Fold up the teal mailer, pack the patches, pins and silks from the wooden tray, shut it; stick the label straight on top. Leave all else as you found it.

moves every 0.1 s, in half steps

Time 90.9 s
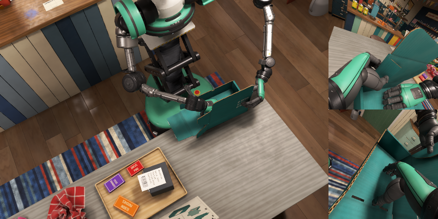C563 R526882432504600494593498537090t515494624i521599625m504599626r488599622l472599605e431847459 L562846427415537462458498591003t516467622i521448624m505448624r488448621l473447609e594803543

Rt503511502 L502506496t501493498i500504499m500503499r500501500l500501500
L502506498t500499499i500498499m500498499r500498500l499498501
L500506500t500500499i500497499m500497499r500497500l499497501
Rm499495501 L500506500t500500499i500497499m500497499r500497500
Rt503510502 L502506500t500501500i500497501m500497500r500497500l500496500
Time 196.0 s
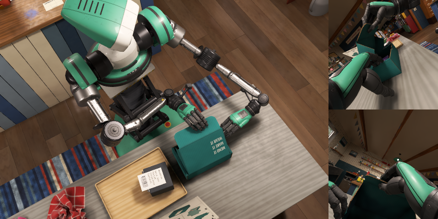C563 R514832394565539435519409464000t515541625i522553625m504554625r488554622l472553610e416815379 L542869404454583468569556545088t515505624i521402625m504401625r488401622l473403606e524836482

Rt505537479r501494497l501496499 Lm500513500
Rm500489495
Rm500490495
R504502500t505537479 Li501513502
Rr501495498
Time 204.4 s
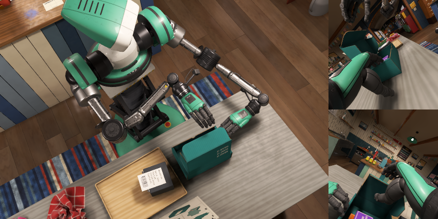C563 R518818393542578454540438432064t515508624i521586625m504587625r488585622l473587610e420812380 L542869404454583468569556545089t515505624i521401625m504401625r488401622l473403606e524836482

R546454440534512532500l500502499e540456520
R534472456522508522500
hold
R506504494
hold
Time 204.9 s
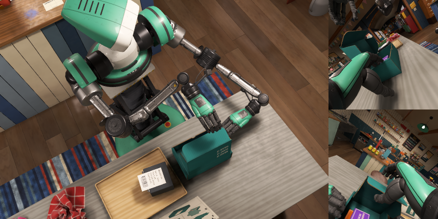C563 R522812387530588463544453424065t515506625i521586625m504586625r488587622l473589609e425806383 L542869404454583468569556545089t515505624i521401625m504401625r488401622l473403606e524836482

Lm500512501
R512506480500502502500
R530504448502506504500 Li500514501
R542502428504510506500
R542504426504510508500
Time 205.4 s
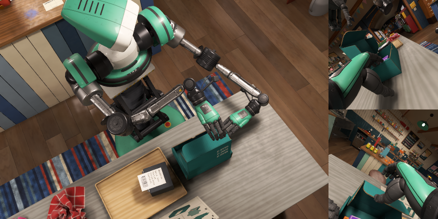C563 R527812377525589463542455421065t515506625i521586625m504586625r488587622l473589609e427804385 L542869404454583468569556545088t515505624i521402625m504401625r488401622l473403606e524836482

R534514442504508508500e520476516 Li500513502
R524526460504508508500e514474512
R512536484504508508500e506474506
R500546510508504508500e500486500
R490546526512502508500e496494496
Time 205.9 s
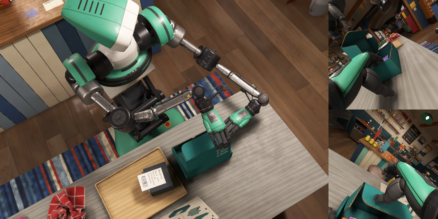C563 R530818372517592465540461417065t515507625i521586625m504586625r488587622l473589609e430799387 L542869404454583468569556545089t515505624i521401625m504401625r488401622l473403606e524836482

R484544534514500508500
R484544538514500508500
R484544540514500508500t500501500 Li499514502
R486548536514500508500 Li499514502m499511501
R488552530514500506500 Li500513503
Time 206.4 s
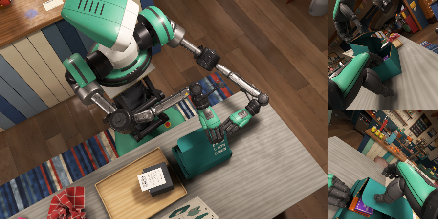C563 R525828382512596476542474413064t515508625i521586625m504586625r488587622l473589609e430803387 L542869404454583468569556545089t515505624i521402625m504401625r488401622l473403606e524836482

R490556524514500506500
R492558522516500508500 Li500514503
R494560518t500499499
R496564514e494522500
R502562498502500502500
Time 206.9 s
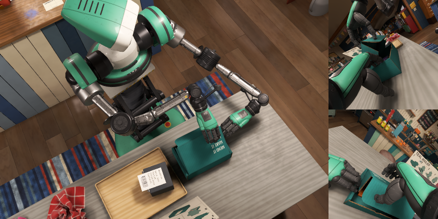C563 R522843389507599486543484411065t515506624i521586625m504586625r488587622l473589609e429810387 L542869404454583468569556545089t515505624i521401626m503401625r488401622l473403606e524836482

R512556476510500506500 Lm500512501
R516542468514500506500t500501501 Li500515501
R514524476t500502501
Lm501512501
R504506494t501506501
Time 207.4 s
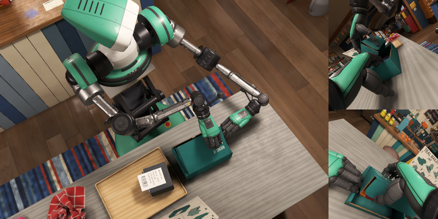C563 R524849385504600492544491410068t515503624i521586625m504586625r488587622l473589609e429812388 L542869404454583468569556545088t515505624i521402625m504401625r488401622l473403606e524836482

hold
R502510498496500500500t501506500
R498526506482500494500t500506500
R492546518468500486500t500506500 Li501514502
R488554524462500482500
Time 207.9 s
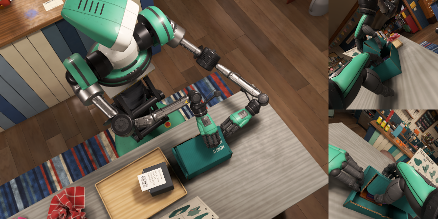C563 R522854388511597478543476413065t515507624i521587625m504587625r488587622l473589609e427815387 L542869404454583468569556545088t515505624i521402625m504401625r488401622l473403606e524836482

R490552520468500484500
R496536512480500490500 Li500514502
hold
hold
Ri500498500
Rt499504500i500497501m500498501
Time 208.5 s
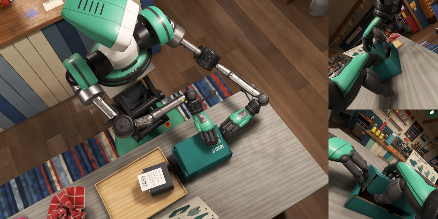C563 R521858390517593466541462417066t515507624i521588625m504588625r488587622l473589609e427819388 L542869404454583468569556545089t515505624i521402625m504401625r488401622l473403606e524836482

R504510496506500504500m500497501
R504512496512500506500
R504514494516500508500i500497500e500494498 Lm500511502
R504516494518500508500e500494498 Li500514503
R506514492518500510500m499497500
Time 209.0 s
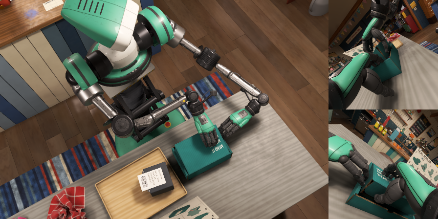C563 R521859390513596475542472414065t515507624i521586626m504587625r488587622l473589609e427818388 L542869404454583468569556545089t515505624i521401626m504401626r488401622l473403606e524836482

R504516494520500510500 Lm500512501
R504516494516500508500
Li500514502
hold
Rt501506500
Rt501507500i500500499 Li500514501
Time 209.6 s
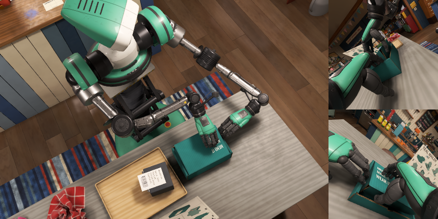C563 R521859390509598481543479412066t515505624i521585626m504587625r488587622l473589609e427818388 L542869404454583468569556545089t515505624i521401626m504401626r488401622l473403606e524836482

R502510498i500501499m500497501 L500526500
R492508516506500502500 L504510500506502494500
R482504538508500504500t501508500i500501500 L506490500506504494500
R476512552516500508500 L510472500504506494500m500510500
R476522554522500512500i500500501m500493500 L512458504500506496500i500508501
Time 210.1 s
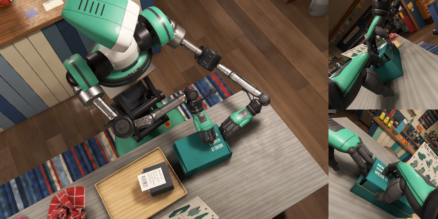C563 R519859395508599485543483412062t516512624i521587625m504591626r488587622l473589609e426819388 L542866404454584471571554544079t515505624i521411627m505410627r488401622l473403606e524835482

R480536544520500510500t499497500m500491500 L518450506498504496500i500502500m499501498
R488536526512500506500t499495500e498510504 L524454512500500494500i500490499m500492499
R494528512t499495500 L538458520502498492500i500488498m500490499
L546458524500496494500i500490499m500492500
Rm500497500 L534474516500496496500m500496500
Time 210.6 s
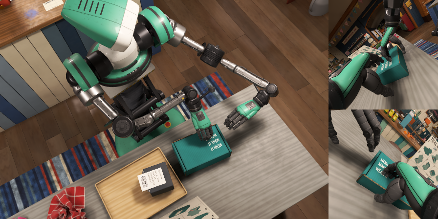C563 R516864402504600493544492411064t515508624i521587626m504586625r488587622l473589609e426821389 L551853408459586469574551544088t515505624i521402625m504403625r488401622l473403606e528829482

R498516502t500499500 L516492506
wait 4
Rm500496501
Ri500499500 L500504498
hold
hold
Ri500498499
hold
hold
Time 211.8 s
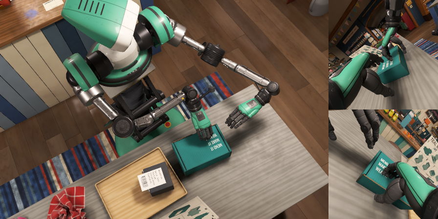C563 R516864402504600492544492411064t515507624i521585625m504587625r488587622l473589609e426821389 L552852408459586469574551544088t515505624i521402626m504402625r488401622l473403606e529828483

R490472496506494498500i500501501m500496502
R476432490508488492500
R452406482508486488500m500499500
R424416480508484488500m500503499e422480438
R406430480506486490500e408484440
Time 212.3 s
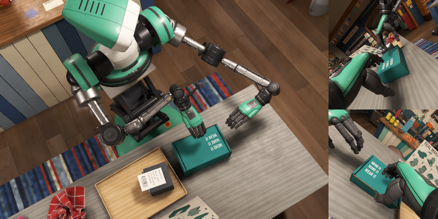C563 R507849399511599498551493415063t515507624i521586626m504584626r488587622l473589609e416819380 L552853408459586469574551544088t515505624i521402626m504402625r488401622l473403606e529828483

R406442482506488492500e410488450
R438466490504492496500
R474490496
hold
hold
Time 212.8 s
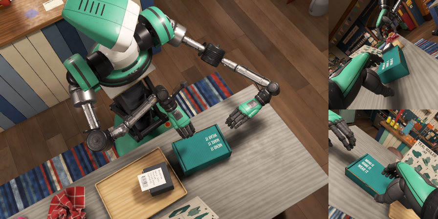C563 R495841397515599501556493418064t515507624i521586626m504586626r488587622l473589609e403817373 L552853408459586469574551544088t515505624i521402626m504402625r488401622l473403606e529828483

hold
hold
hold
R496500502
R496500502
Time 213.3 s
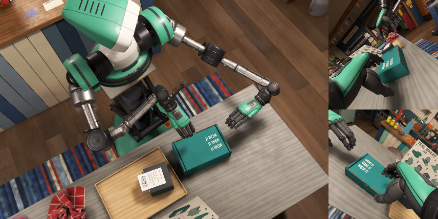C563 R494841397515599501556493418064t515507624i521586626m504586626r488587622l472589609e403817373 L552853408459586469574551544088t515505624i521402626m504402625r488401622l473403606e529828483

hold
R498502500
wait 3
Rt500498500i499503500m500496499
Rt500493500i498509500m500479491r500487497l501494502
Rt500486500i496515499m501464473r501464482l503473499
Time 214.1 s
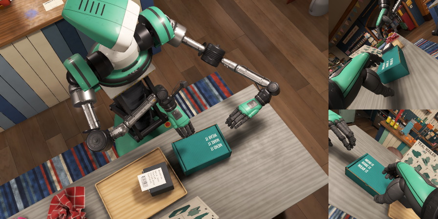C563 R494841397515599501556493418065t515503625i520593626m504572620r488579620l473586610e402817373 L552853408459586469574551544088t515505624i521402626m504402625r488401622l473403606e529828483

Rt500484499i495515498m502465458r502455457l507451479
Rt500488498i496510498m502480464r502470452l505457456
Rm501493479r501489466l502480454
Rr501500485
Rm500499495r500500495l500501493
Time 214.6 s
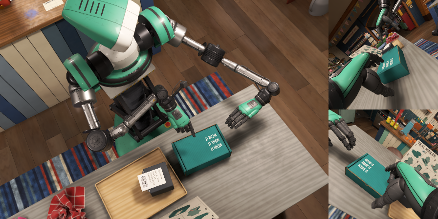C563 R494841397515599501556493418071t515488623i515606624m506544578r490540568l478539562e402817373 L552853408459586469574551544088t515505624i521402626m504402625r488401622l473403606e529828483

Rm500500496l501500498
Rl501500498
Rl501500498
Rl500501499
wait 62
R482514474512484504500t500509502i500498501
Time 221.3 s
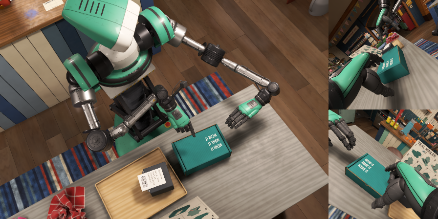C563 R494841397515599501556493418072t515488623i515606624m506544574r490540566l479539560e402817373 L552853408459586469574551544088t515505624i521402626m504402625r488401622l473403606e529828483

R464526450524466506500t500514502i500492502
R448530432530456506500t500517501i500489501
R444524430530454502500t500512500i500488501
R438520428526452496500t500510500i500489500
R430516426524452490500t500512500i500488500e384494504
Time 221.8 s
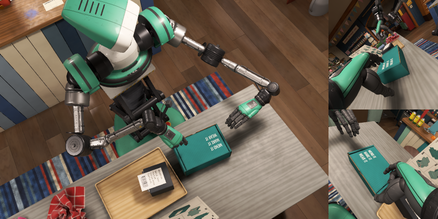C563 R482846383507596526581510442045t515507624i515591626m506544574r490540566l479539560e377820369 L552853408459586469574551544088t515505624i521402626m504402625r488401622l473403606e529828483

R422512422520452484500t500515500i500489500
R416506418516454478500t500512500i500489500
R412506418510458472500t500508500i500488500
R412506420506462468500t500501500i500493500
R412508424502468466500t500502500i500494500
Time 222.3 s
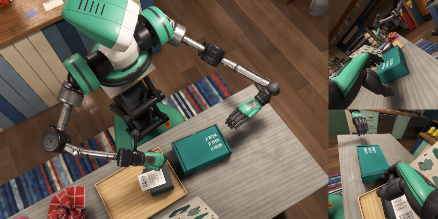C563 R461848363513591540597497476021t515523625i515573626m506544574r490540566l479539560e353819374 L552853408459586469574551544088t515505624i521402626m504402625r488401622l473403606e529828483

R410510426500470466500t500504499i500495499r500500499
R408516428496476466500t502515496i502484496m500500497r500500497l500500498
R408522430492480466500t500504499i500495499m501500500r500500499l500500499
R408530432490486466500t500496501i499503501m500500501r500500501l501500500e464500522
R408534434488490464500e470502520
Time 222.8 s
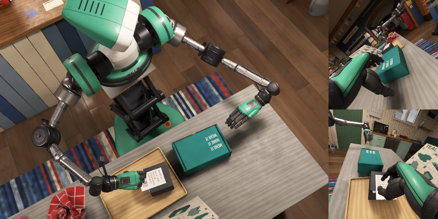C563 R439852344531586540595468495010t515529623i516565624m507543574r490540565l479539559e341819380 L552853408459586469574551544088t515505624i521402626m504402625r488401622l473403606e529828483

R412540440486494462500l500500501
R422542450484496458500
R446542466482500458500
R476540482482502462500e506552522
R516538502484504466500e518570528
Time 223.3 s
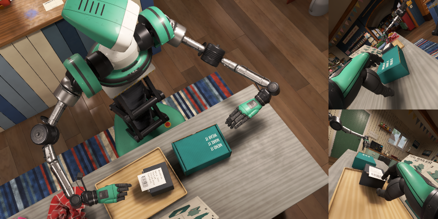C563 R423861333558576529579438503018t515524624i515569625m506544574r490540566l478539560e337826386 L552853408459586469574551544088t515505624i521402626m504402625r488401622l473403606e529828483

R546534516488504468500e528578530
R542520516492504480500e522552522
hold
hold
hold
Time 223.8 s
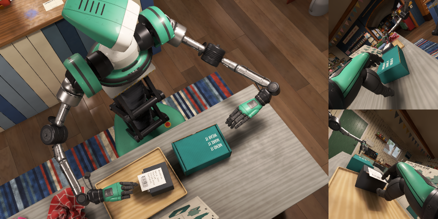C563 R430865335570568523569428505018t515524624i515569625m506544574r490540566l478539560e342837390 L552853408459586469574551544088t515505624i521402626m504402625r488401622l473403606e529828483

hold
R520504504
R538504510
R550500514500498500500
R544498514
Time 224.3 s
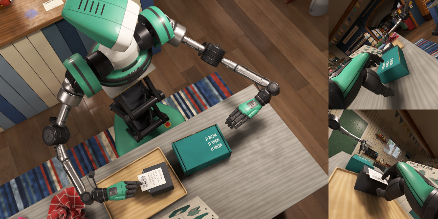C563 R435865336569568523569428506018t515524624i515569625m506544574r490540566l478539560e344838390 L552853408459586469574551544088t515505624i521402626m504402625r488401622l473403606e529828483

R528498510
R510500504
hold
R500502500
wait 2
Rt500503500i500497500
Rt500506500i500495500
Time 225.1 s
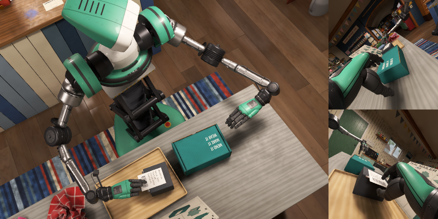C563 R440865337569568523569428506017t515524624i515569625m506544574r490540566l478539560e345839389 L552853408459586469574551544088t515505624i521402626m504402625r488401622l473403606e529828483

Ri500495500
Rt500505500i500495500
Rt500504500i500495500
Rt500504500i501495500
Rt500504500i501494500
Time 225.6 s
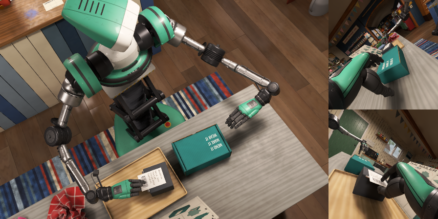C563 R440865337569568523569428506005t515532624i516561626m506544574r490540566l478539560e345839389 L552853408459586469574551544088t515505624i521402626m504402625r488401622l473403606e529828483

Rt500505500i501495500
Rt500505500i500495500
Rt499505500i500495500
Rt500505500i500499500
Rt500502499i501497499
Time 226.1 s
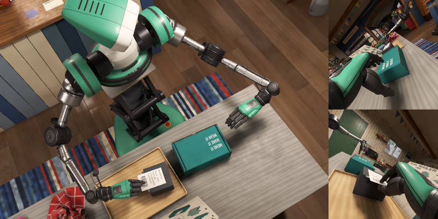C563 R439864337569568523569428506000t515536625i516556626m506544574r490540566l478539560e345839389 L552853408459586469574551544088t515505624i521402626m504402625r488401622l473403606e529828483

Rt501508497i502490497m500500499r500500499l501500499
Rt501509497i502488496m500500497r500500497l501500497
Rt501509497
Rt500507498i501491497m500500497r500500497
R500504500t500507498i501491497m500500497r500501498l500501498
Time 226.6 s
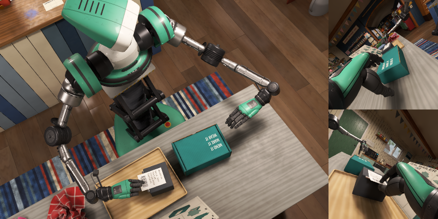C563 R440864337570568523569428506000t515538624i517555626m506544571r490540563l479539557e345839389 L552853408459586469574551544088t515505624i521402626m504402625r488401622l473403606e529828483

R500498500t500508497i501489496m500500497r500501498
R500488500500500500500t501509497i502488496m500500497r500501498l500501498
R500478500t501510497i502487495r500501498
R500470500t501509497i502487495m500500498r500501498l500500498
R498462500t501510497i502487495m500501498r500501498e484480492
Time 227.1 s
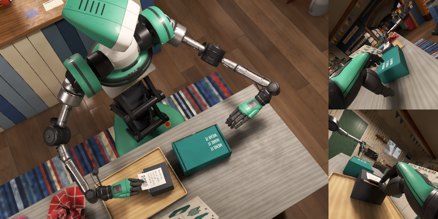C563 R440860338570568523569428506000t515540624i516552625m506544567r490541560l479541554e344838389 L552853408459586469574551544088t515505624i521402626m504402625r488401622l473403606e529828483

R498454500t501512496i502487495m500501498r500501498l500501498e484476490
R496444500i502488495m500501498r500501498e482474492
R490434498m500500498r499501498l500501498e482470492
R482432496m500500498r499501498e482472494
R476434494e488484498
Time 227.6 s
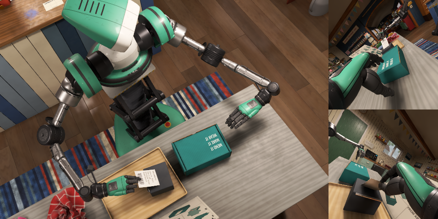C563 R439847337570568523569428506000t515541624i517551625m506545564r490543557l478542552e340832387 L552853408459586469574551544088t515505624i521402626m504402625r488401622l473403606e529828483

R482458496e496496500
R492484498
Rt502512495i502487494m500500499r500500499
hold
hold
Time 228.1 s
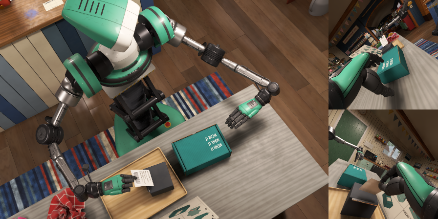C563 R436840336570568523569428506000t515541623i517551625m506545563r490543556l478542551e339831388 L552853408459586469574551544088t515505624i521402626m504402625r488401622l473403606e529828483

hold
R544498508502514498500 L492500492504498498500t500496500i500502500m500503500r500503500l500503501
R588494518502528496500 L486500482508496494500t500491500i500508500m500508500r500508500l500508503
R612492528502538492500t502513495 L482502478510494492500t500487500i500511500m500512500r500512500l500512503
R610490534502544490500t502514495i503486494e498510508 L484502478510492492500t500488500i500510500m500512500r500512500l499513501
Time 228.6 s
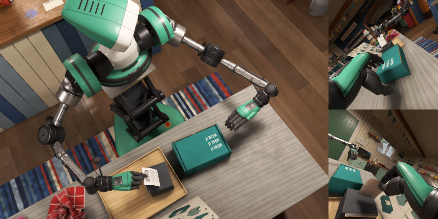C563 R447839338573567516568426497000t515541623i517551625m506545563r490543556l478542551e340834389 L550852406462588472574547547077t515499624i521407626m504407625r488407622l473411609e528829483

R606494542502550488500e492498504 L482500480508492494500t500488500i500510500m500512500r500512500
R596494550502550486500e492474488 L482498480508494494500t500488500i500511500m500512500r500512500
R576494550500542484500 L484500482506496494500t500489500i500511500m500512500r500512500l500506499
R554496544500534484500i499485493e502434458 L488500486506496494500t500490500i500512500m500512500r500512500l500511500e502498504
R542500536500530486500e514450462 L490502488506496496500t500491500i500513500m500512500r500512500l500512500
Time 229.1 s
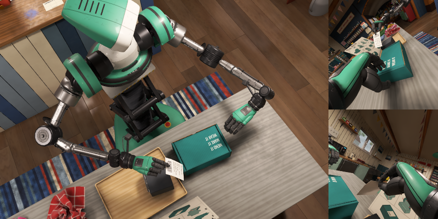C563 R472836349581557485552419472000t516542623i522551625m506545563r490543556l478542551e340827385 L546852401469592477574538555037t515479624i521426626m504428625r488428622l473427609e527831483

R544504538500532490500e532482470 L490500488506496496500t500491500i500514500m500511500r500511500l500510500
R558504552502540492500t504510496i497487494e564522474 L484500484506494494500t500490500i500507500m500505500r500505500
R570504566504548496500t504510496e596558482 L482502482506492492500t500500499i500503499r500503500
R576504572506552502500t505510496e628580492 L480504480508492492500t500494498i500505498m500503499
R574502572506554506500i500488494e652584507 L482500480508494494500t500498500i500502500m500502500
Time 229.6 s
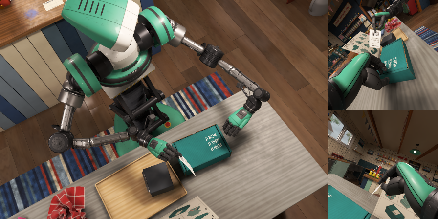C563 R486836361574553459534418455000t510545622i519548624m506545563r490543556l478542551e358834379 L543852397475595481573531561017t515470624i521439625m504438625r488438622l473437609e527831484

R570504570506554510500 L480500480508494494500t500496500i500502500m500501500r500501500
R566504568508552512500 L480500480508492492500t501490498i500505499m500502499
R560508564510552514500 L478502480508492492500t500499501i500499500m499500500
R552516560510550514500 L478502482506492492500t500497500i500501500m500502500
R544530554508548514500 L476504482506492492500t499505502i500496501m500499501
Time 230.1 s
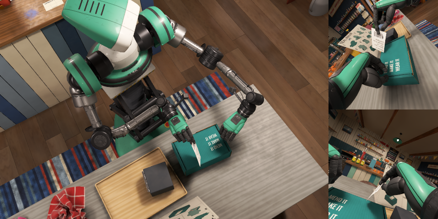C563 R501838377544564437518425437000t508545622i518547623m506545563r490543556l478542551e398848391 L538852392482598487570522568008t516464624i521441625m504440625r488439622l473437609e526832482

R530544546506538512500 L476506482506492492500
R512558532504522508500e544508542 L476504480506492492500m500499500
R498568520e504512520 L476504480508494494500t500501500
R492568514 L474502478508494492500
R492556514 L478504482506494494500
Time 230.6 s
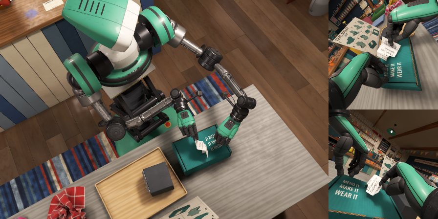C563 R503852385528568432511427432000t508545621i518545623m506545563r490543556l478542551e409851401 L532853387489599493567513573012t515467625i521439625m504440625r488439622l473437609e525832480

R496532510 L488502492502496496500
hold
hold
hold
L500502498
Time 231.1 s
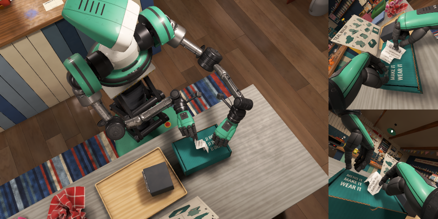C563 R503856386528568432511427432000t508546621i518545622m506545563r490543556l478542551e408853402 L531853386491599493566511575013t515467625i521439625m504440625r488439622l473437609e525832479

hold
R500496500t508506498i500495498
R498482498498500498500t508504499i500498499
R498466498492500496500t508502500i500499500
R496456500486500494500t508499501i500503501
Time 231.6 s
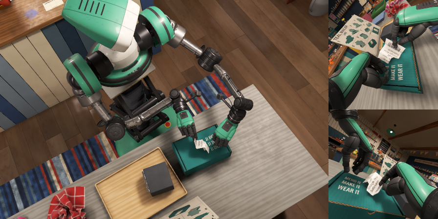C563 R503853386529567432511427433000t507545621i518545623m506545563r490543556l478542551e408852402 L531853386491599493566511575013t515467625i521439625m504440625r488439622l473437609e525832479

R498454502478500492500t508498502i499504502m500500502r500499502l501499501e506484482
R498460504472500488500m500499504r500499503l501499502
R498470504468500488500i499503501l501499503
R498482504468500486500t508499501i500502501m500500503r500500502
R500490502472500488500
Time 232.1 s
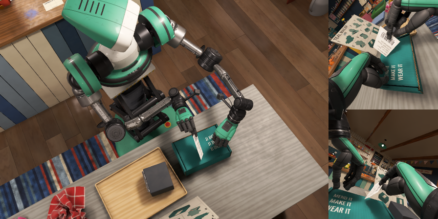C563 R502842386534546418503412453000t508544622i518547623m506544567r490542559l479540554e409849398 L531853386491599493566511575013t515467625i521439625m504440625r488439622l473437609e525832479

hold
R500500500
hold
hold
Rm500499501r500499501
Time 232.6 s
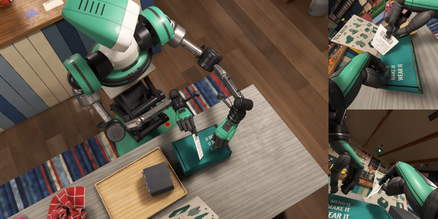C563 R503841386536539415501409459000t508543622i518546624m506544567r490542560l479540554e409849398 L531853386491599493566511575013t515467625i521439625m504440625r488439622l473437609e525832479

Rt507500501i499503501m500499502l500500501
Rt507497501i499506501m500499504r500500502l500500502
Rt507495502i498509502m500500506r500500502
Rt507495502i498509502r500500502l500500502
Rt505497501i499507501r500500502
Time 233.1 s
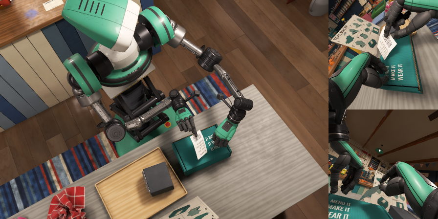C563 R503841386535539415501409458000t514538624i516554626m506543574r490541562l478540556e409849398 L531853386491599493566511575013t515467625i521439625m504440625r488439622l473437609e525832479

Ri500503500r500500502l500500502
Rt502498500i500501500r500500502
Ri500499500
Rt500499500r500499501
Rr500499501l501499501
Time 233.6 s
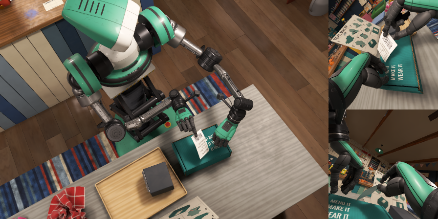C563 R503841386535539415501409458000t517536624i516557626m506544574r490541565l478540558e409849398 L531853386491599493566511575013t515467625i521439625m504440625r488439622l473437609e525832479

Rt499501500
Rr500500501
Rt499500500i501495500
hold
Rt499502499i500497499
